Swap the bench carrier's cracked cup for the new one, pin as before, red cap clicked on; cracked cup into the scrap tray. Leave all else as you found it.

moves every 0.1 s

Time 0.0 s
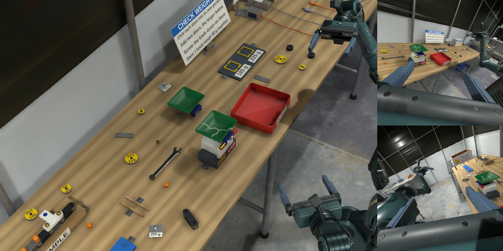C547 R595760573452514413415519550110e661816608 L560773454482519597598495519110e575836390

hold
B501503500
B504509499
B508517498
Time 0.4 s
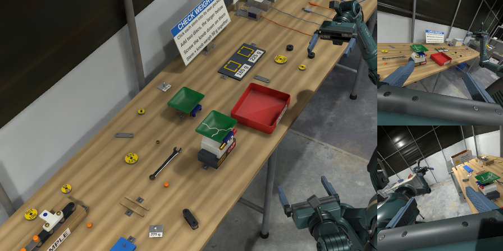C547 R594760571452514413415519550110e660816607 L558772453482519597598495519110e574836389

B512525497
B514529496
B514529496
B513526497
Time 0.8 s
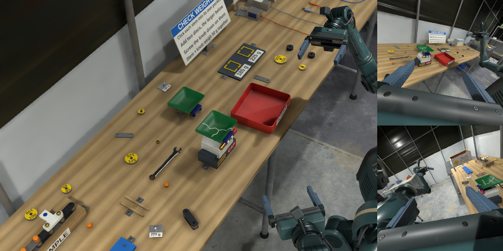C547 R584760563451514414416519551110e651816599 L547773445483519597598495518110e563836382

B510521498
B506513498
hold
hold
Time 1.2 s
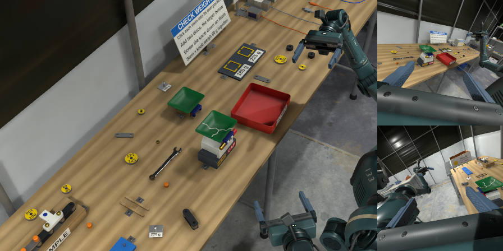C547 R581760560451514414416519551110e647816594 L543773442484519597598495517110e557836378

hold
hold
hold
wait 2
R498500499
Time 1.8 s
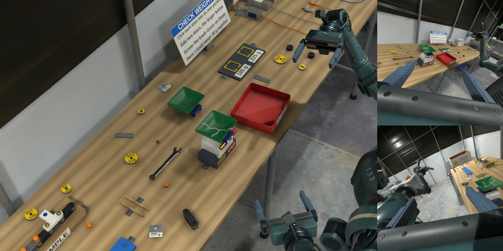C547 R581760560451514414416519551110e647816595 L543773443484519597598495517110e557836378

R494501498501499500500
R489503496502499499500e494495501
R483505494503499499500e495492502
R479506492504499499500e492490502
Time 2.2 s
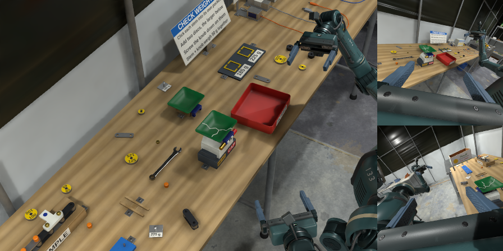C547 R575762558452517414416518550110e645814595 L543773443484519597598495518110e557836378

R475508491505498498500e487489501
R471511490505498498500e486488501
R469513488507499498500e485485501
R468515488509499497500e486483501
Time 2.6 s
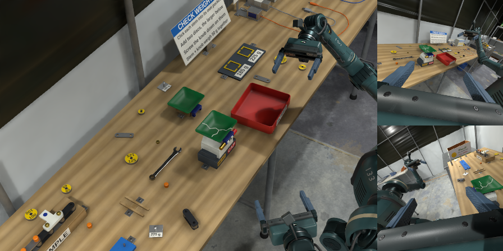C547 R563766553455527415415516550110e639808595 L543773443484519597598495518110e557836378

R468517488510499497500e486479501
R468520489511500497500e487480500
R471521492512501498500e489479500
R473522495512501498500e489481499
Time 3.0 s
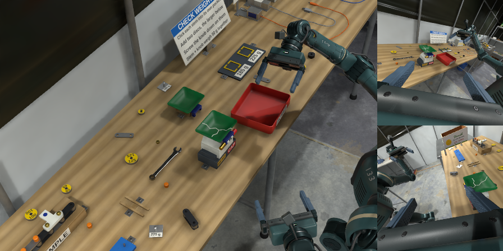C547 R549775548457543421415511552110e633799595 L543773443484519597598495518110e557836378

R476522498512501498500e491481499
R479521500512501498500e492479499
R482519503512501498500e494482499
R486516504510502498500e496483498
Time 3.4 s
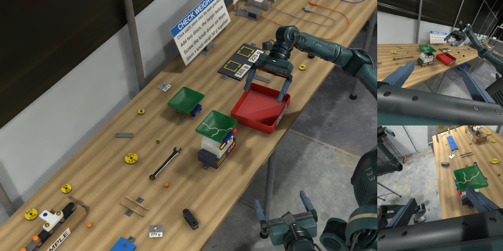C547 R541784549458558430416504554110e629791595 L543772443484519597598495517110e557836378

R489513505508502499500e498488499
R492510505507501499500e499489499
R495507504505501499500
R498503502
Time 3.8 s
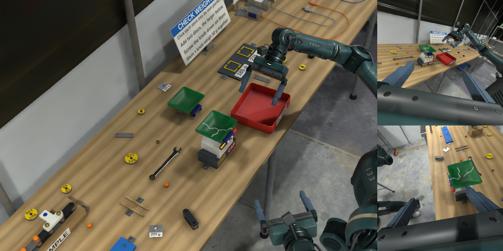C547 R537788550457564436417500556110e628786594 L543773443484519597598495517110e557836378

hold
hold
hold
R499501500500500500497 L498502505499501500497
R498503500500500500491 L495505511498503501489
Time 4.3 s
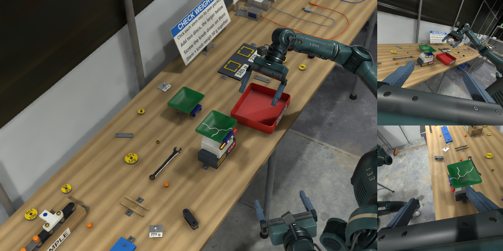C547 R537788550457564436417500556107e628787594 L543773443484519597598495517110e557836378

R497505499 L490510521496506502500
R497506499500500500489 L485514530494509502487
R496507499 L482517537493511502500
R495509499500500500487 L481519541492512502488
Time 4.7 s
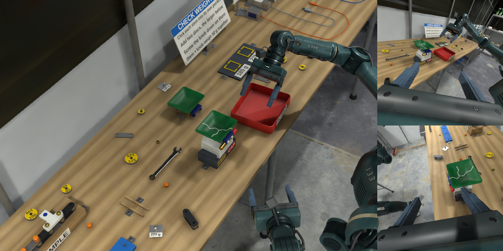C547 R536791550457564436417500556090e627788594 L537778455496527596600498505088e554834380

R494511498 L480520542492512503500e480492520
R494511498500500500487 L479520542492512503488e478491527
R494511499 L480520542492512503500e478490531
R495510499500500500486 L480520542492512503488e479490534
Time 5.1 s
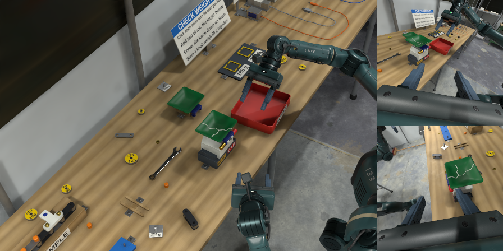C547 R533795549457564436417500556068e626790593 L528787473512539591599501486067e545830391

R495510498 L480520542492512503500
R494510498500500500486 L479520542492512503489
R494511499 L480519540492512503500
R494511499500500500487 L480520541492512503488
